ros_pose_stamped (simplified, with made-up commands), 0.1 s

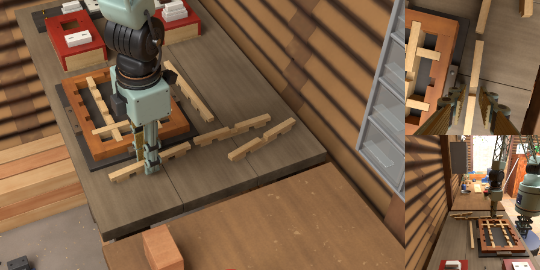R 513 363 30, -1 0 -100, 10 -100 0, 30. Camera 282 -473 955, 29 65 -70, 91 -41 -1
pose: {position: {x: 0.5134, y: 0.3635, z: 0.0302}, orientation: {x: 0.999, y: 0.050, z: -0.005, w: 0.000}}
gripper: {position: 0.0301}

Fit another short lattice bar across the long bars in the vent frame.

pose: {position: {x: 0.5208, y: 0.3648, z: 0.0300}, orientation: {x: 0.999, y: 0.050, z: -0.001, w: 0.000}}
